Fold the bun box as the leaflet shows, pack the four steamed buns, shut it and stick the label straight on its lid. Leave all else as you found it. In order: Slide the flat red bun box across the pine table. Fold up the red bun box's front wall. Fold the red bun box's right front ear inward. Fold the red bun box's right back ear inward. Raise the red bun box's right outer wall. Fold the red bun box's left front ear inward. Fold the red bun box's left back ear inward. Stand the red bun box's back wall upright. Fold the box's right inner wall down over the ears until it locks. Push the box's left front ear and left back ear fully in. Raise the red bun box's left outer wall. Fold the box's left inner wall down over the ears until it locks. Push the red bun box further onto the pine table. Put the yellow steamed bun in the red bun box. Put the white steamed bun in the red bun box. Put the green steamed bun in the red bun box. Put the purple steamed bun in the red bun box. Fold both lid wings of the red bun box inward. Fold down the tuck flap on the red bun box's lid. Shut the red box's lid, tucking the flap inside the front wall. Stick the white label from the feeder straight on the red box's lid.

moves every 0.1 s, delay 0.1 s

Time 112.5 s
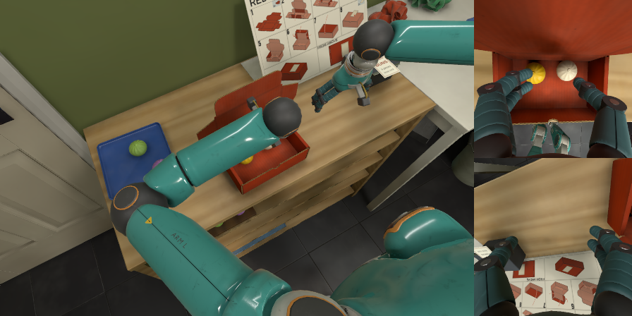C561 R563651378503597522403509475112t500435646i512564647m488564646e629585335 L506660350486592538587493548063t500541646i512461646m488460647e452613285

L455496468497500500500
L455497469496500500500
L455498471496500499500
L454499479496500499500
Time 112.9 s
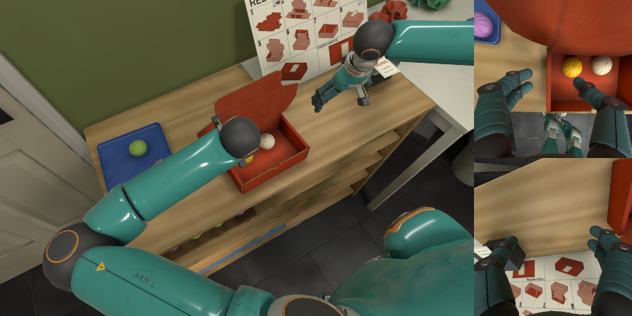C561 R563651378503597522403509475112t500435646i512564647m488564646e629585335 L487658335487593534587494548063t500541646i512461646m488460647e438601265

L453500488495500499500
L451501499495499499500
L448501509495499499500
L448501518495500499500
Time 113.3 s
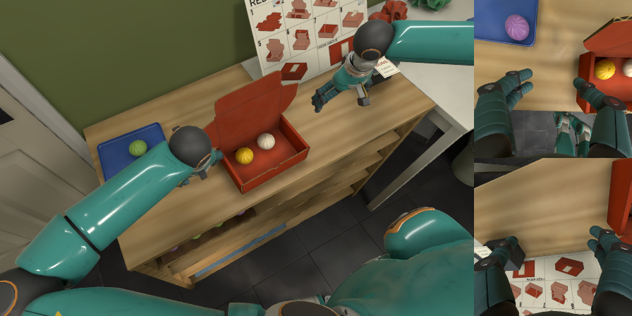C561 R563651377503597522403509475112t500435646i512564647m488564646e629585335 L466658329489595528587496549063t500541646i512461646m488460647e434587249

L449501524496500499500
L451502528496499500500
L453503532496499500500
L455503535496500500500
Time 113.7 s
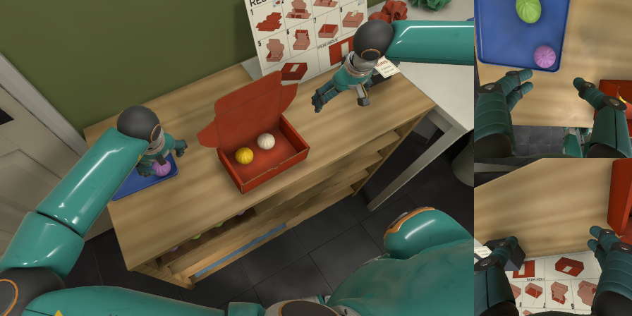C561 R563651377503597522403509475112t500435646i512564647m488564646e629585335 L444659337491597522587497550063t500541646i512461646m488460647e434589252

L456504537497500500500
L461504535497499500500
L467504532497499500500
L473504529498500501500
